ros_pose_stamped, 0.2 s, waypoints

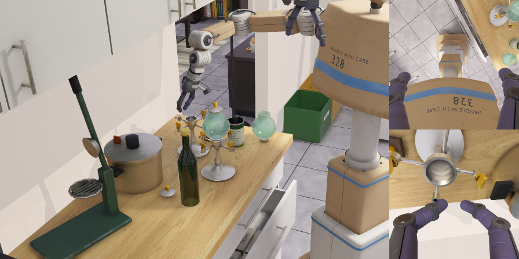R 424 -587 208, 25 -25 -93, 89 43 13, 18, tips 0 -18 146, 0 17 146. L 281 -42 606, 0 0 -100, 0 -100 0, 126, tips 0 75 146, 0 -74 147. Base. Camera 1338 1062 1082, -45 -77 -46, -85 53 -6
right_pose: {position: {x: 0.4235, y: -0.5873, z: 0.2075}, orientation: {x: 0.532, y: 0.827, z: -0.038, w: 0.179}}
right_gripper: {position: 0.0176}
right_thumb: {thumb_x: 0.0000, thumb_y: -0.0177, thumb_z: 0.1457}
right_index: {index_x: 0.0000, index_y: 0.0165, index_z: 0.1461}
left_pose: {position: {x: 0.2810, y: -0.0425, z: 0.6062}, orientation: {x: -1.000, y: 0.000, z: 0.002, w: 0.001}}
left_gripper: {position: 0.1261}
left_thumb: {thumb_x: 0.0000, thumb_y: 0.0746, thumb_z: 0.1460}
left_index: {index_x: 0.0000, index_y: -0.0740, index_z: 0.1466}
base: {forward: 0.0000, left: 0.0000, turn_left: 0.000}

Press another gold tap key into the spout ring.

right_pose: {position: {x: 0.3773, y: -0.6221, z: 0.2055}, orientation: {x: 0.461, y: 0.867, z: -0.024, w: 0.187}}
right_gripper: {position: 0.0175}
right_thumb: {thumb_x: 0.0000, thumb_y: -0.0171, thumb_z: 0.1460}
right_index: {index_x: 0.0000, index_y: 0.0166, index_z: 0.1460}
left_pose: {position: {x: 0.2799, y: -0.0435, z: 0.6063}, orientation: {x: -1.000, y: 0.000, z: 0.001, w: 0.001}}
base: {forward: -0.0001, left: -0.0001, turn_left: 0.000}
